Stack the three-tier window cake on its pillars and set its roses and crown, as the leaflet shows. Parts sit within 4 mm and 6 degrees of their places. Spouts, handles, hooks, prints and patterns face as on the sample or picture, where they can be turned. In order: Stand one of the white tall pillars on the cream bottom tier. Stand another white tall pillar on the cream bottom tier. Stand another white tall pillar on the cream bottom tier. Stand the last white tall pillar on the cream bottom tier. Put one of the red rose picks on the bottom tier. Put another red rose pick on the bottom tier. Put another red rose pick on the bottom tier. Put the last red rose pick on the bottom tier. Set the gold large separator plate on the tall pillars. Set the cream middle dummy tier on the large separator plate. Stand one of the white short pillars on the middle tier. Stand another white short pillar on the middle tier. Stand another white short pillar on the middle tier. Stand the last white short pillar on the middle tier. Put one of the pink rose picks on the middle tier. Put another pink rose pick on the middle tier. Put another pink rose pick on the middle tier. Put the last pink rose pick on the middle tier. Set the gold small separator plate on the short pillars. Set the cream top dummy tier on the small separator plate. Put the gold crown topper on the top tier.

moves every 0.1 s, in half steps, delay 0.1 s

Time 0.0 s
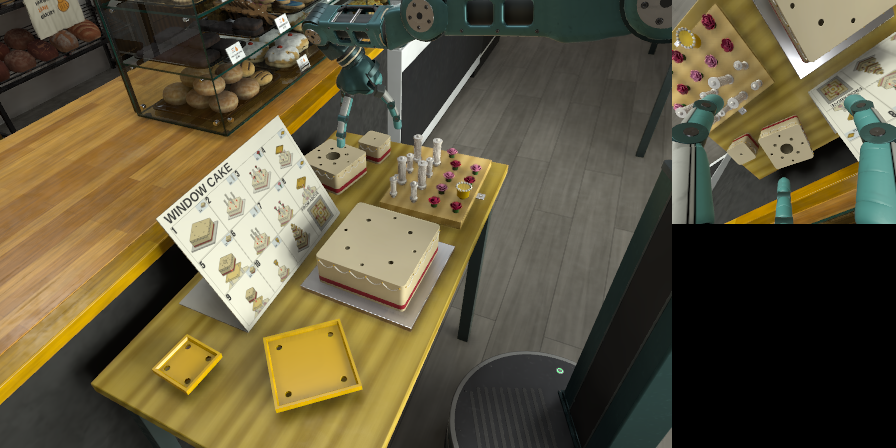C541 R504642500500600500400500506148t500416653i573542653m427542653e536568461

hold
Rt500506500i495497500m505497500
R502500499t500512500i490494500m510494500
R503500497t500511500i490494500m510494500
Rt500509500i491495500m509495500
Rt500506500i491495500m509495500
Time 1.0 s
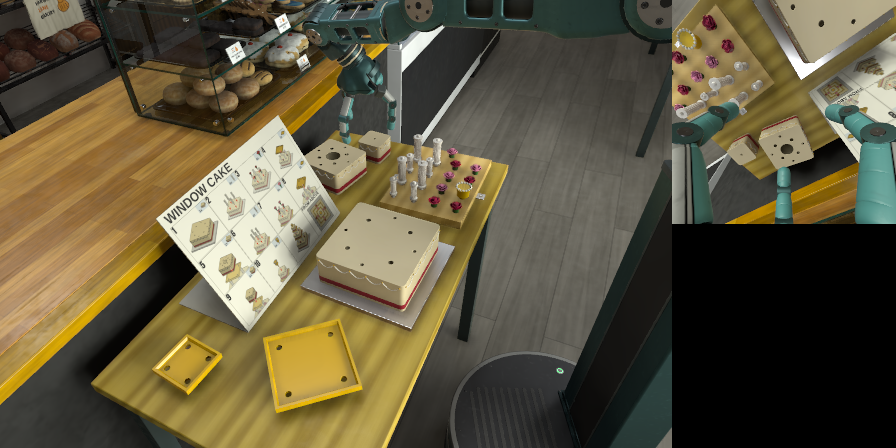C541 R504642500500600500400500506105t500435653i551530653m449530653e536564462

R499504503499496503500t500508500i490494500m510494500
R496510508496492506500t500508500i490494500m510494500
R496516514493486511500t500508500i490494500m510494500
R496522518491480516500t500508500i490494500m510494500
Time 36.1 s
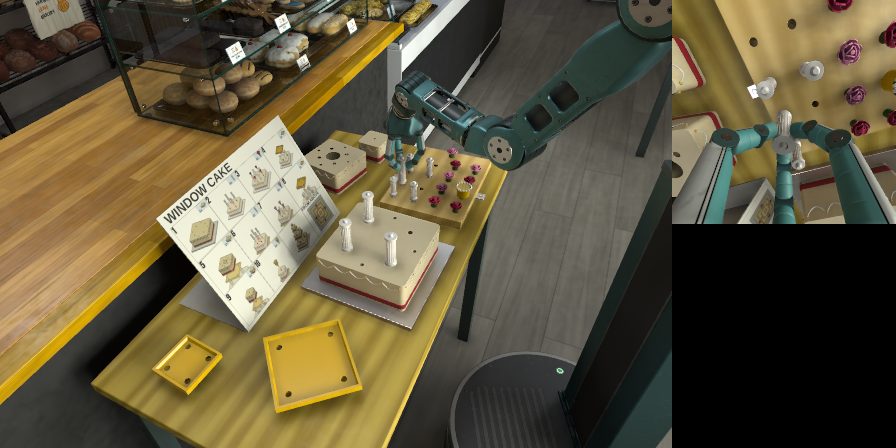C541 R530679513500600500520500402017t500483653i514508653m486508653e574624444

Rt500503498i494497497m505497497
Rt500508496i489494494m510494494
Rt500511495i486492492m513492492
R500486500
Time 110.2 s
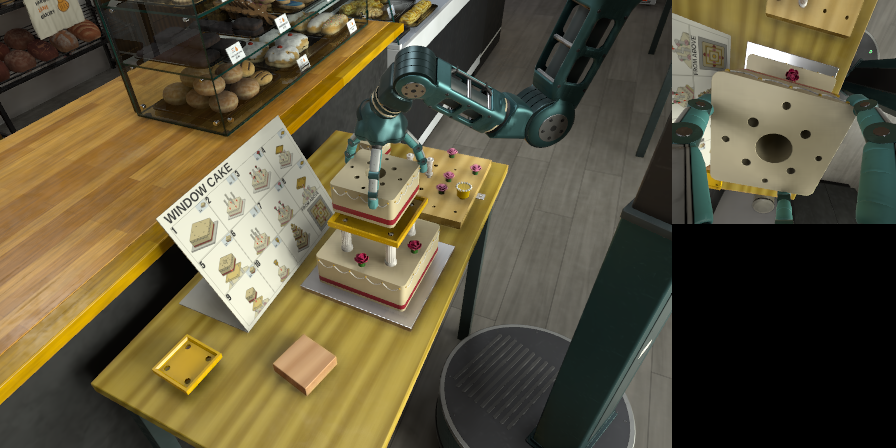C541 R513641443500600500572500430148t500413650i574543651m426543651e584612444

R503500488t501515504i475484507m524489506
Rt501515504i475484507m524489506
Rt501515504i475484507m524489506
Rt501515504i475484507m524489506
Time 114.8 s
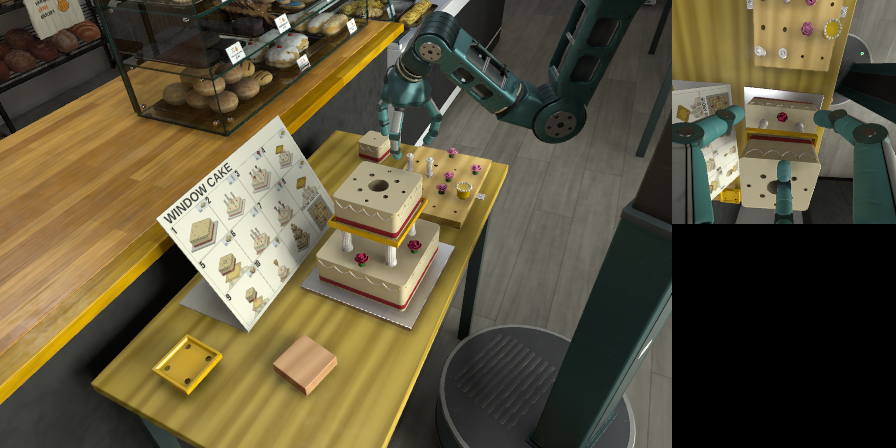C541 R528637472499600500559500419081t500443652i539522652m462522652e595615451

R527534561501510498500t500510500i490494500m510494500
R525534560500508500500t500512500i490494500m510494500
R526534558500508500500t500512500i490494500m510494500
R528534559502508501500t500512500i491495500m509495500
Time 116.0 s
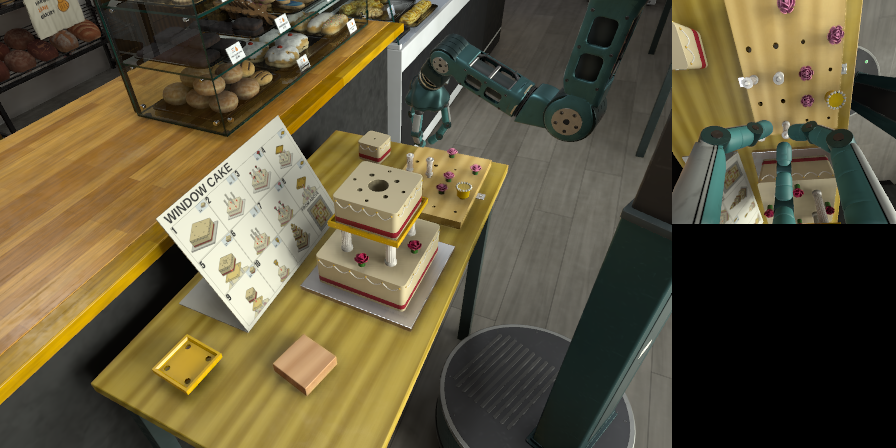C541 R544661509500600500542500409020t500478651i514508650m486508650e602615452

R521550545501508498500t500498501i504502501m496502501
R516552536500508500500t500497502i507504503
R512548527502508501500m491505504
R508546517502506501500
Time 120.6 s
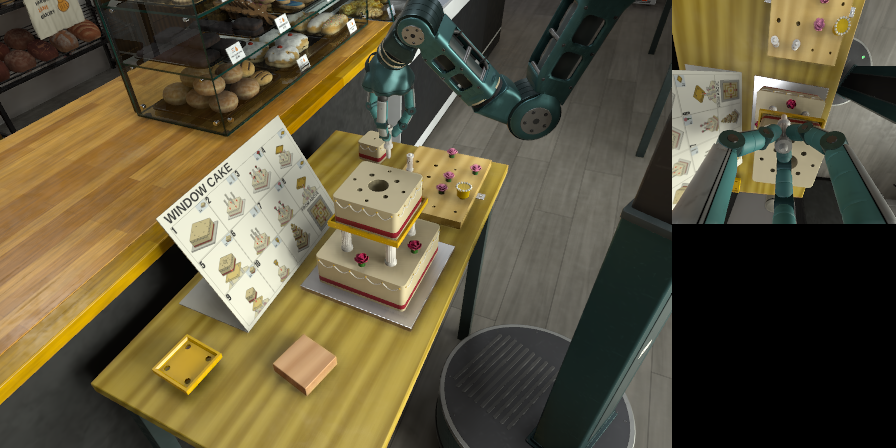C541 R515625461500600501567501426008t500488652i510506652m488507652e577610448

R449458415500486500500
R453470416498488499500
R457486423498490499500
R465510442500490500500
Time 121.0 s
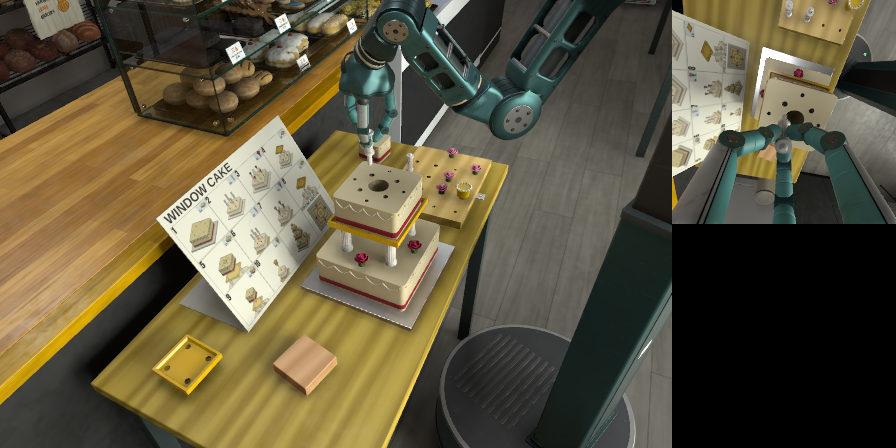C541 R505618443500600501573500432008t500488652i510506652m488507652e566605441

R476526460499492502500
R490530480497494501500
R496524494
R499514502
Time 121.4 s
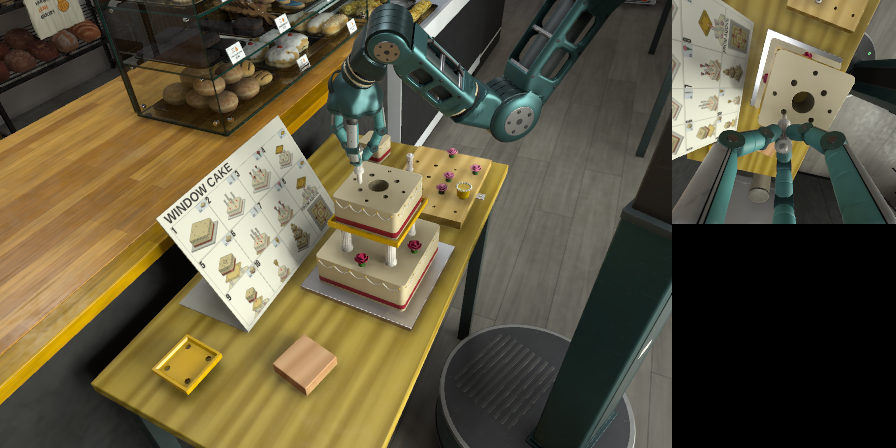C541 R501624438500600500576500435008t500488652i510506652m488507652e566605439

hold
hold
hold
Ri488493493m512492492
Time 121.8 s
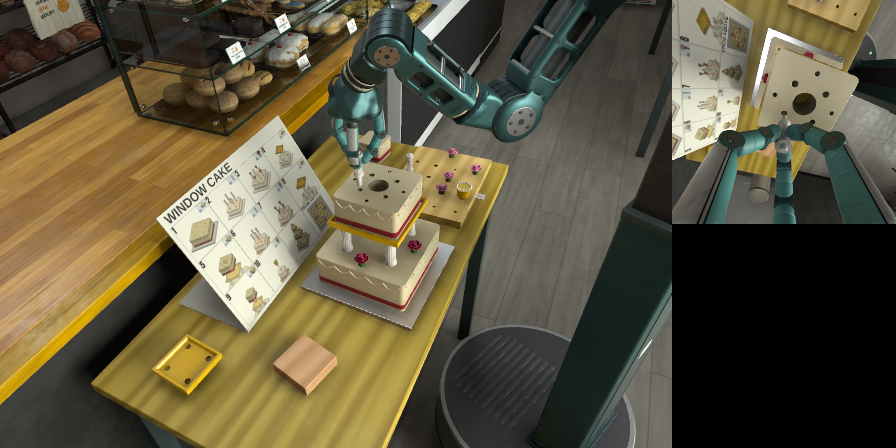C541 R501624438500600500576500435008t500488652i510506652m488507652e567605439

hold
hold
R502504501498500504500
R504510502496500505500
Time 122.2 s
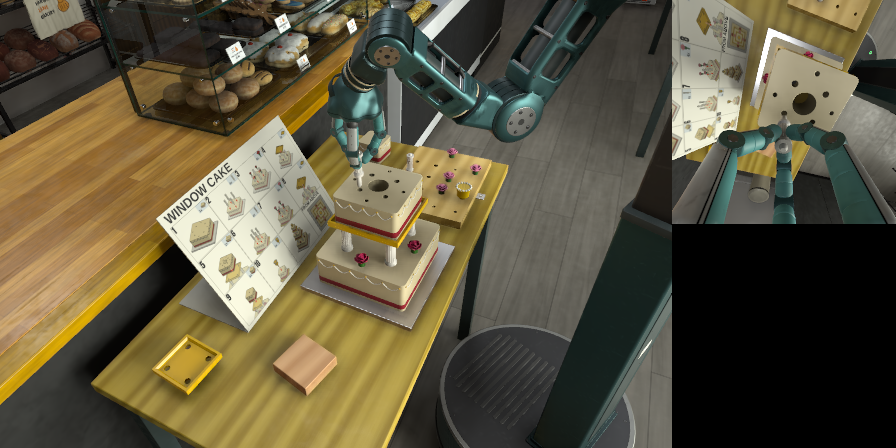C541 R501625438498600499576501435008t500488652i510506652m488507652e567606439

R504516502
R501520503
R499524502
R500526500
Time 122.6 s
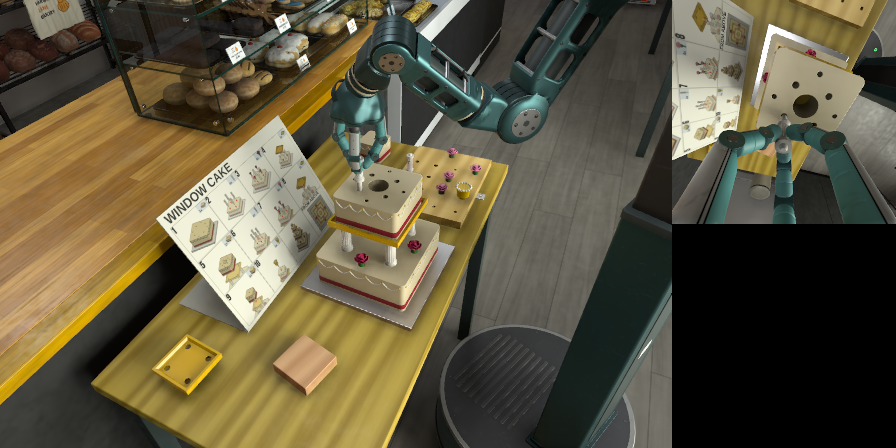C541 R502629438498600498576500435008t500488652i510506652m488507652e570607440

R500528500t500510495m512492493
R500526500m512492493
R500516500m512492493
Rm512491493
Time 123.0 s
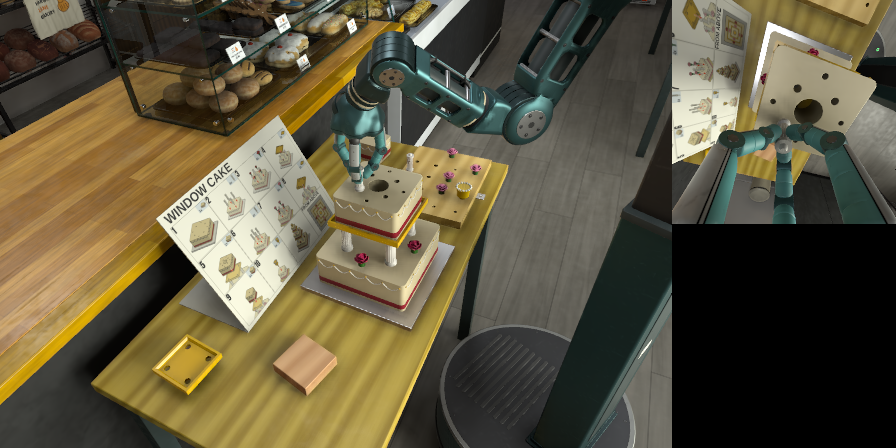C541 R502634438498600498576500435008t500488652i510506652m488507652e572608441

Rm512491493
Rm512491492
Rm512491492
Rm512491492
Rm512491493
Rm512491493
Rt500507496i491495495m509493495
Rt500502499i497498499m503498499
Rt500499500i501500500m499500500
Rt500499500i501501500
Rt500498500i502501500m499501500
Rt500498500i502501500m498501500
Rt500494500i506504500m495503500
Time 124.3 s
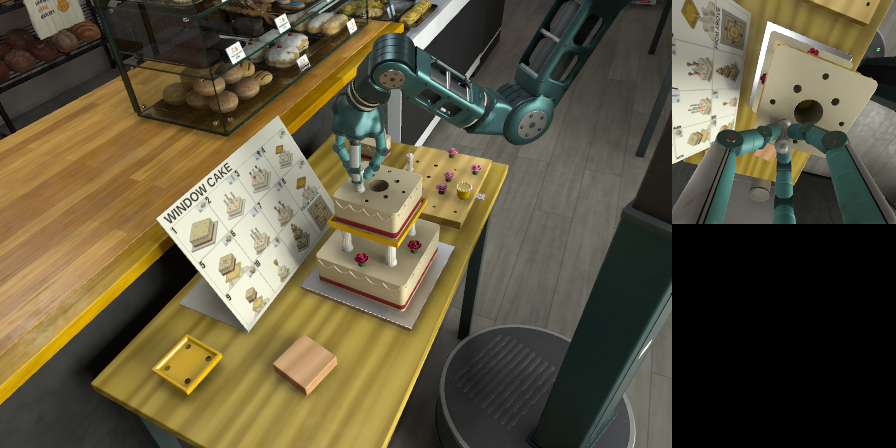C541 R502634438498600498576500435013t500485652i512507652m486508652e572608441

Rt500494500m495503500
Rm497502500
hold
R500498500
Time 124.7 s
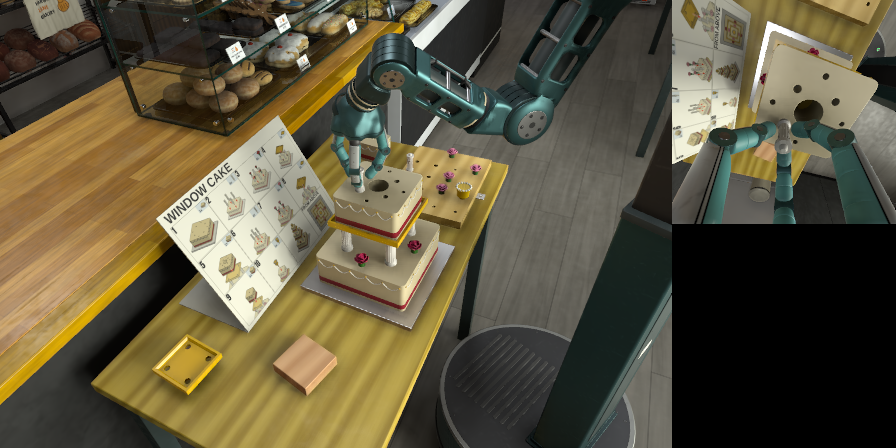C541 R502634438498600498576500435025t500479652i518510652m482510652e572608441

R500488500
R500476500
R500460500
R501450503t500499500i501501500m499501500
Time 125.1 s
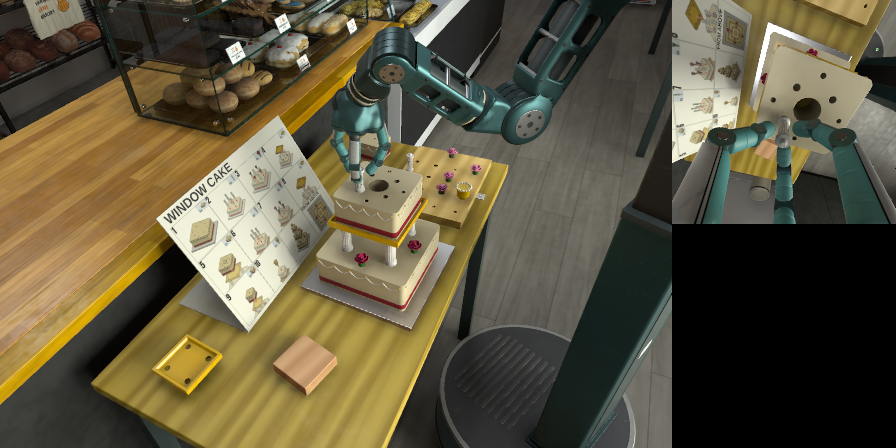C541 R502629438498600498576500435025t500479652i518510653m482510652e570607441

R506450511500502500500
R512462527500504500500
R519482553500508500500
R530504578501510498500
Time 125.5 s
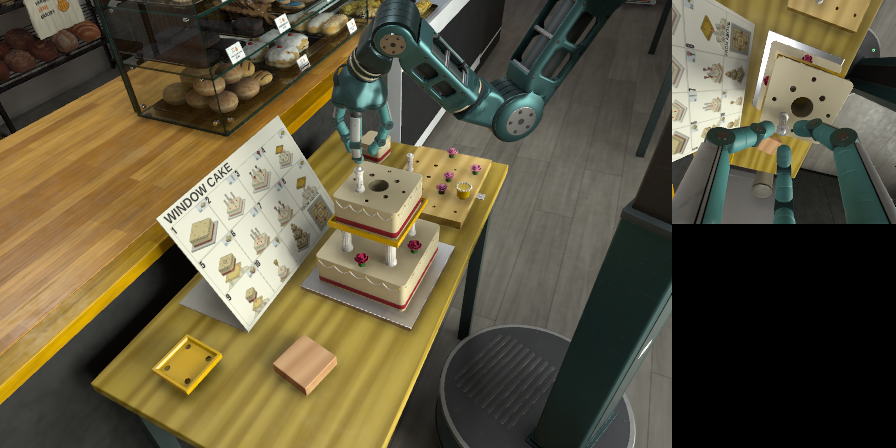C541 R505621446497600498574501432027t500478652i519511653m481511652e568606442

R535522591501510498500
R538534595501510498500
R538542595501512498500
R537546592500512500500
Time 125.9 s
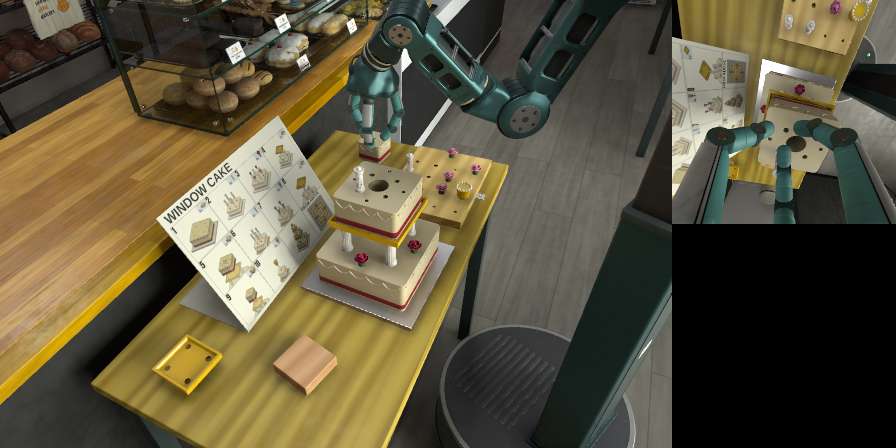C541 R512629466499600498568500427027t500478652i519511653m481511652e577610450

R536548589502512501500
R536550589503512499500
R536552589503512499500
R536552589500512500500
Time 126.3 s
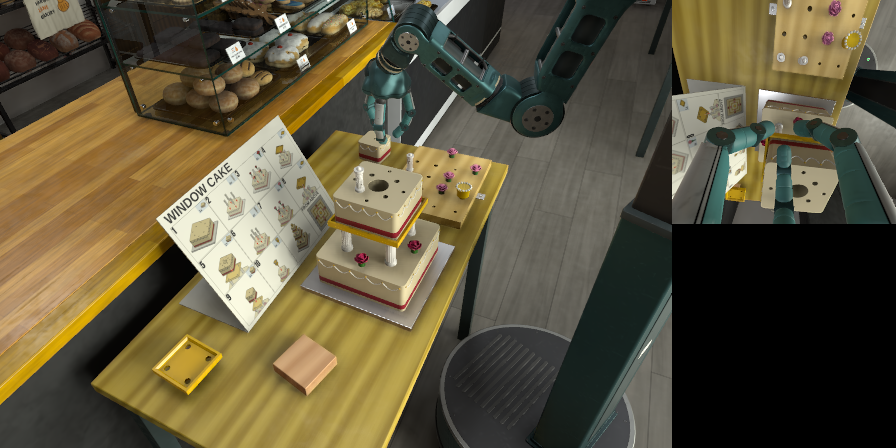C541 R519638482499600499562500422027t500478652i519511653m481511652e586613454

R535554587500512500500
R535554587503512499500
R533556586503512499500
R533558586503512499500
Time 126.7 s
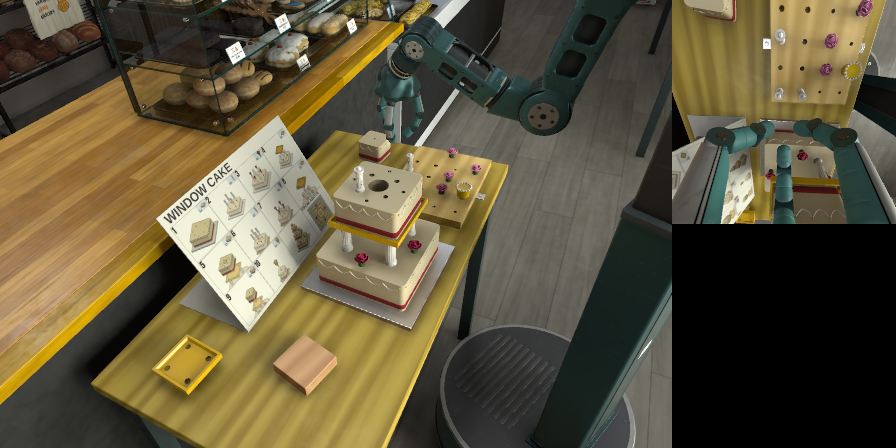C541 R526649501499600499555499417027t500478652i519511653m481511652e591614457

R534560584503512499500
R533564581502512501500
R531568576502512501500
R527572570503512499500
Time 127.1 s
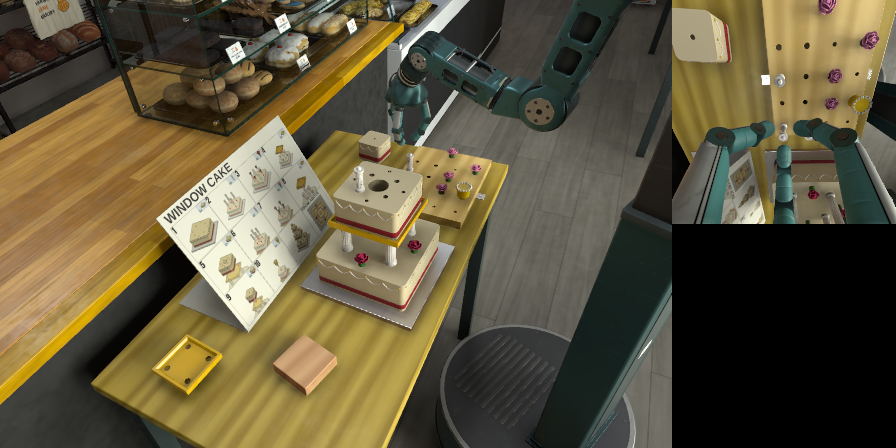C541 R533663518499600499548499412027t500478652i519511653m481511652e592613460

R519572555503510499500
R512570536503508499500
R506564516
R502556505502502501500
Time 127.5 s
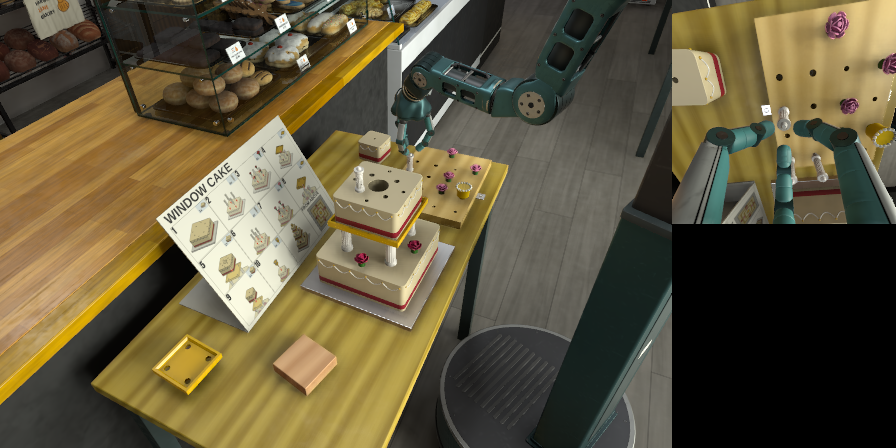C541 R536678526500600500543499410027t500478652i519511653m481511652e590613464

R500542500
R498528499
R498514499
hold
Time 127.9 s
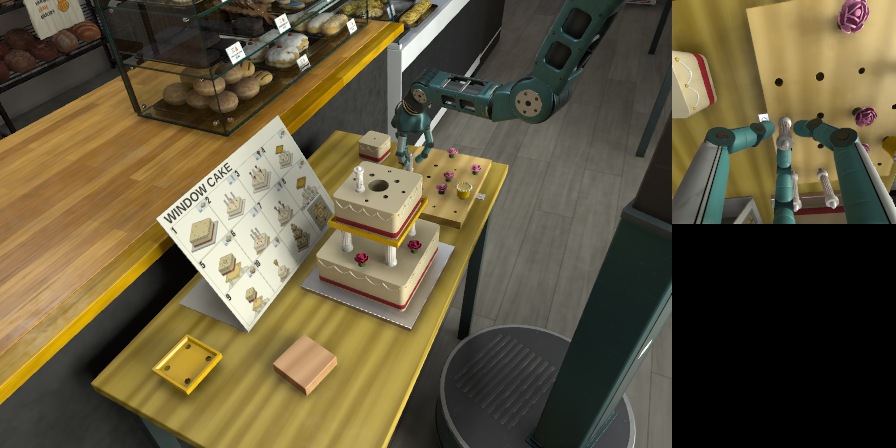C541 R536685526500600500542500409027t500478652i519511653m481511652e590612465

hold
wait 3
R503500499t500502500i497498500m502499500
Rt500504500i495497500m504498500
Rt500504500
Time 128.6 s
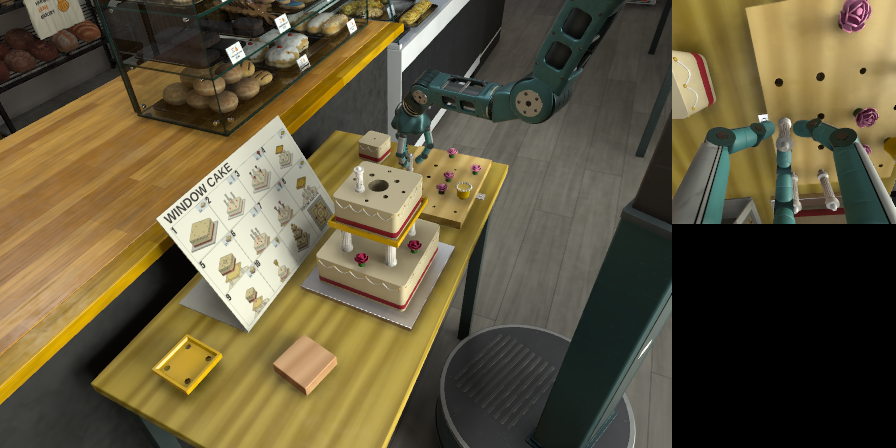C541 R536685526500600500542500409022t500481652i516509653m483510652e590612465

Rt500504500i495497500m504498500
Rt500504500i495497500m504498500
Rt500504500i495497500m504498500
Rt500504500i495497499m504498500
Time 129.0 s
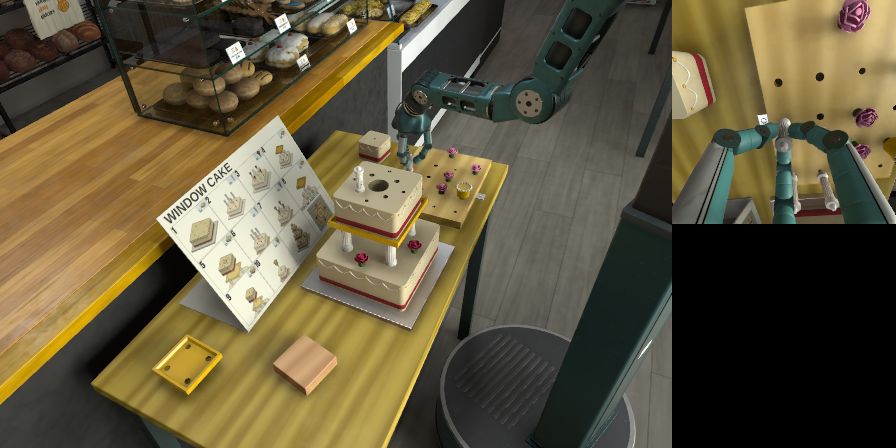C541 R537685526500600500542500409013t500485652i511507653m487508652e590612465

Rt500504500i495497499m504498500
Rt500502499i496497498m504498498
Rt500506496i491495494m509495494
Rt500510494i486492491m514492491
hold
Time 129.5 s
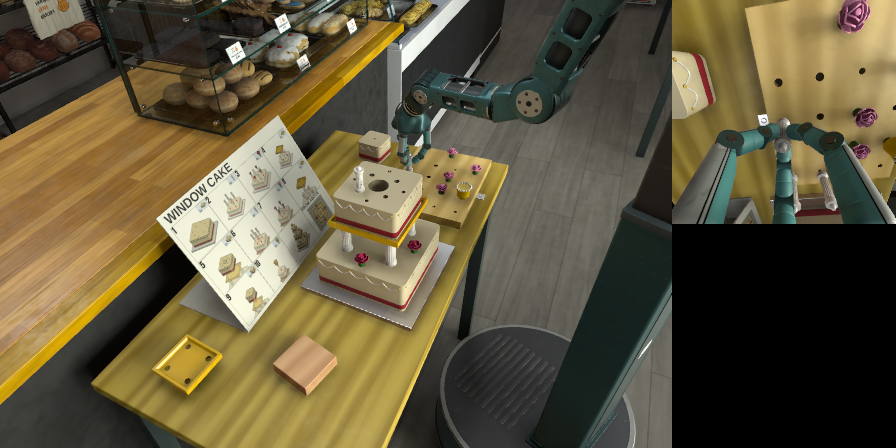C541 R537685526500600500542500409009t500486652i510506652m488507652e590612465

R500494500
R500472500
R500446500500498500500m512493493
R498422495500492500500
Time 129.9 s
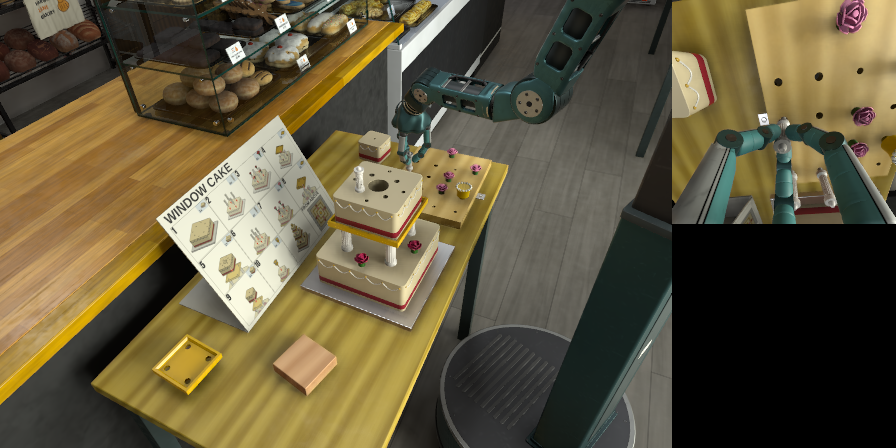C541 R536681526500600500542500409008t500487652i509505652m488507652e591613464

R497408488500484500500
R493402472500478500500
R490402456498476499500
R486408440498478499500
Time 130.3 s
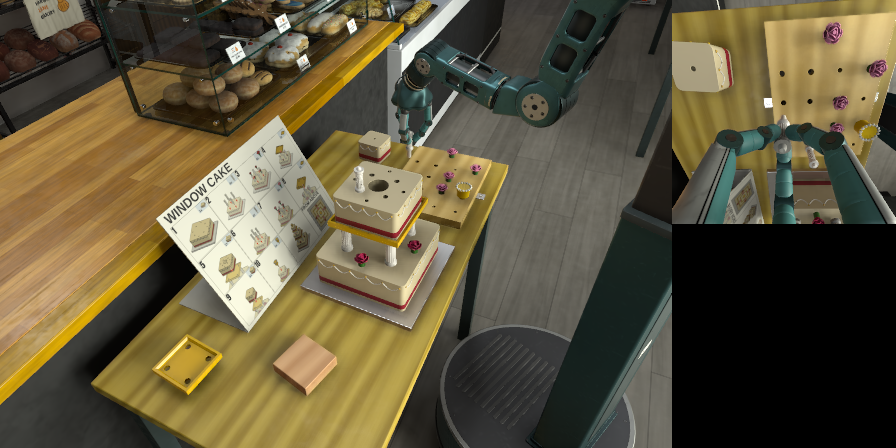C541 R535659520500600500555501416008t500487652i509505652m488507652e593613461

R482414430500480500500
R480426420498480499500
R479432413498478499500
R477438408498476499500
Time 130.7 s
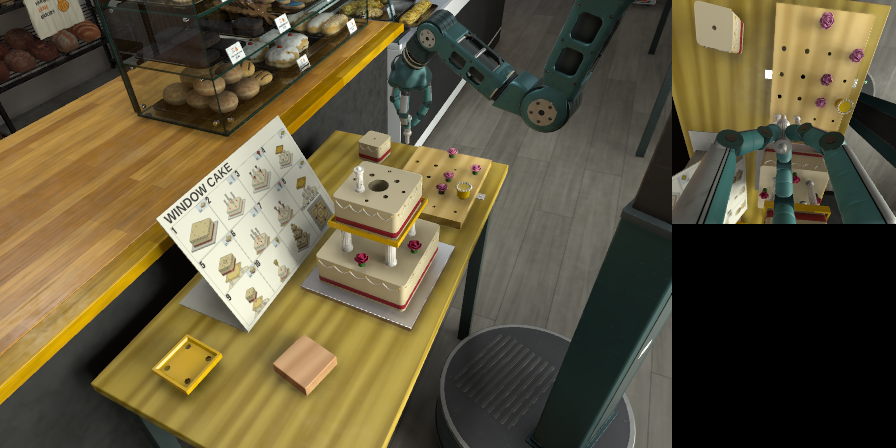C541 R532644507500600501565501424008t500487652i509505652m488507652e593614458

R476446405498474499500
R473452401498472499500
R472454399498472499500
R473458397498472499500
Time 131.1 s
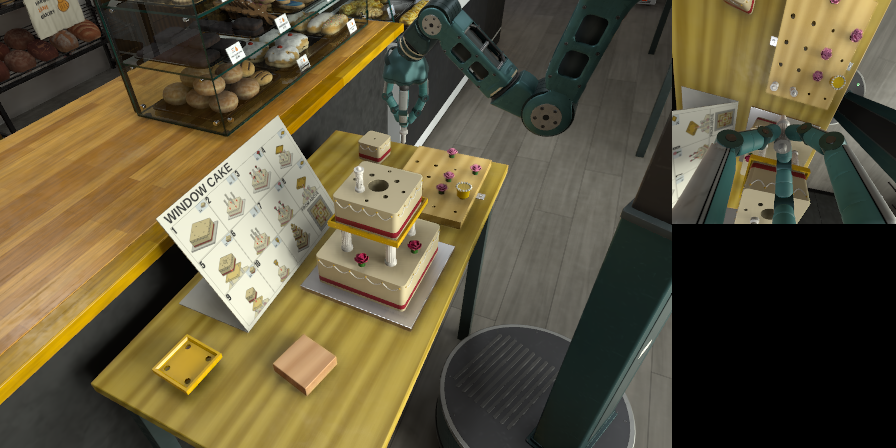C541 R527633487500600501579501438008t500487652i509505652m488507652e590614455

R474462395498472499500
R474464395498472499500
R472464394498474499500
R472468394498476499500
